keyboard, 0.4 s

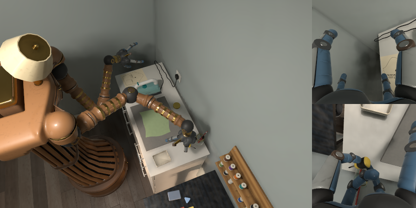R 208 1490 584, 10 100 -2, 17 0 99, 29, tips 0 -25 171, 147 0 157, -1 24 183, 26 0 114. L -217 1355 1337, 55 50 67, 77 0 -64, 195, tips 0 110 179, 110 0 179, 0 -110 179, -110 0 179. Camera 1586, -1 85 53, 100 1 0

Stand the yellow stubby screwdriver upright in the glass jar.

R> d1 r24 w3 k5 q23 l7 x15
